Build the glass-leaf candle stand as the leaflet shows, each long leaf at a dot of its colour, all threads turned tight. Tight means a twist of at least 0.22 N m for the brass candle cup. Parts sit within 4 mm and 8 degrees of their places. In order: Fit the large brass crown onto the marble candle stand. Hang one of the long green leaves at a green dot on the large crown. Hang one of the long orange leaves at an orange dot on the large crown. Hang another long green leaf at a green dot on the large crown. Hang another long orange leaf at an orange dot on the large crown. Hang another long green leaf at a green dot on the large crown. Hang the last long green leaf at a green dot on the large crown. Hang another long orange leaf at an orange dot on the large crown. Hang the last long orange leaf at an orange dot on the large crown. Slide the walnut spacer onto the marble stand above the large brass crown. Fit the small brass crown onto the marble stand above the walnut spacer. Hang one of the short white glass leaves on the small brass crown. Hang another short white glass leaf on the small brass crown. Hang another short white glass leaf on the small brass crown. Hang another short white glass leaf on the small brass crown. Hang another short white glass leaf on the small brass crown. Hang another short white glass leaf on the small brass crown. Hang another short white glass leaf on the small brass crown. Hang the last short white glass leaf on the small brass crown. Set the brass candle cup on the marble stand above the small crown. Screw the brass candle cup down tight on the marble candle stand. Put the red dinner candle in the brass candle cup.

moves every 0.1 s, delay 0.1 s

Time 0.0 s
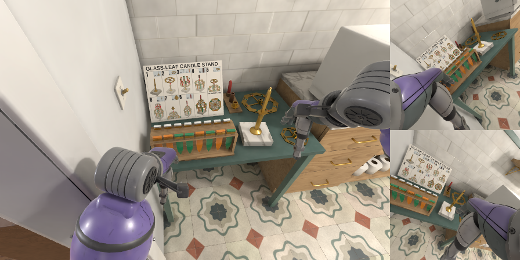C545 R564578329500600500514500599096t515488623i521606624m504606625r487607622e616551258 L485602312500600500486500401096t515512623i521394624m504394625r487393622e458605239

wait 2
Ri501500500r500489501
Ri502500500m501500500r500458494
Rm502500500r502437467
Rm502500500r503451448
Ri501500500r502480459
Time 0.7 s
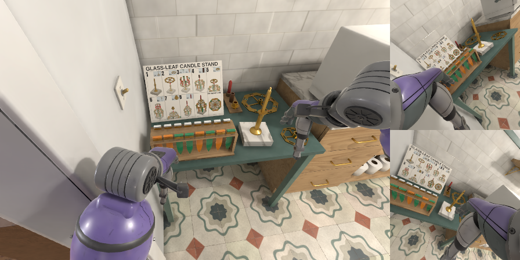C545 R564578329500600500514500599096t515488623i523606624m506606625r489542589e616551258 L485602312500600500486500401096t515512623i521394624m504394625r487393622e458605239

Rr501497481
Rr500499493
Rr500500495
B500499501
B501497502
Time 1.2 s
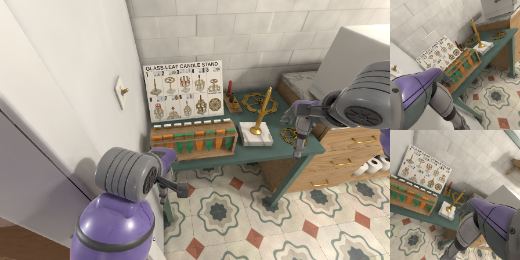C545 R564578329500600500514500599096t515488623i524605624m506606625r490540567e617551258 L485602312500600500486500401096t515512623i521394624m504394625r487393622e458605239

B502494504
B503490507
B504487510
B504484512
B505481514
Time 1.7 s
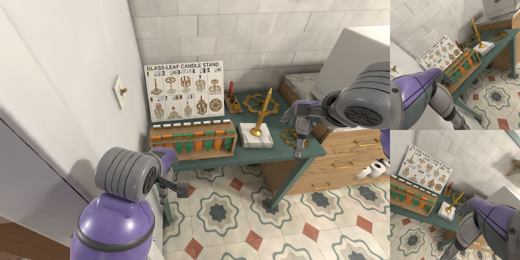C545 R564578329500600500514500599096t515488623i524605624m506606625r490540567e617551258 L485602312500600500486500401096t515512623i521394624m504394625r487393622e458605239

B506478516
B507476517
B508474519
B509472521
B509470523
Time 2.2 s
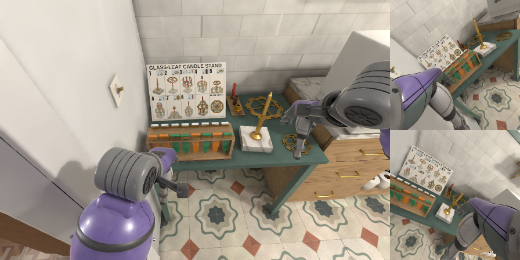C545 R564578329500600500514500599096t515488623i524605624m506606625r490540567e615551257 L485602312500600500486500401096t515512623i521394624m504394625r487393622e456605240

B510467525
B510465525
B511464526
B511463527
B511463527
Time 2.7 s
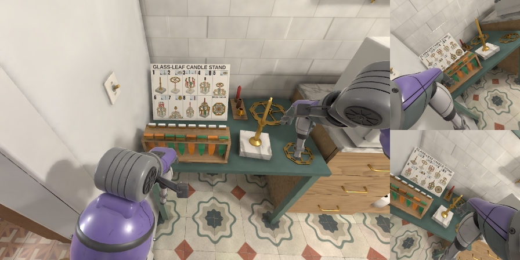C545 R564578329500600500514500599096t515488623i524605624m506606625r490540567e616551258 L485602312500600500486500401096t515512623i521394624m504394625r487393622e458605239

B512462528
B512462529
B512462529
B512461529
B512461528
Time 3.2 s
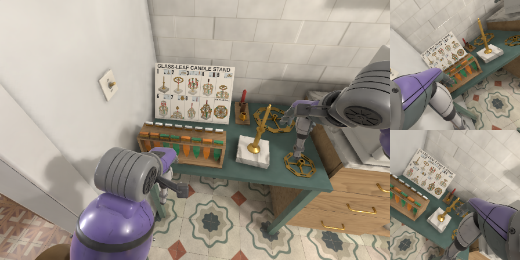C545 R564578329500600500514500599096t515488623i524605624m506606625r490540567e617551258 L485602312500600500486500401096t515512623i521394624m504394625r487393622e458605239

B511462527
B511463527
B511465527
B510466526
B509468523
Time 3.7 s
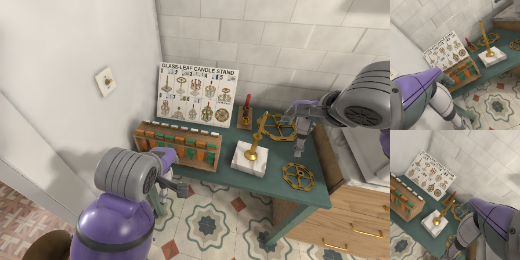C545 R564578329500600500514500599096t515488623i524605624m506606625r490540567e616551258 L485602312500600500486500401096t515512623i521394624m504394625r487393622e458605239

B509470522
B509472521
B508474520
B507476518
B506479515
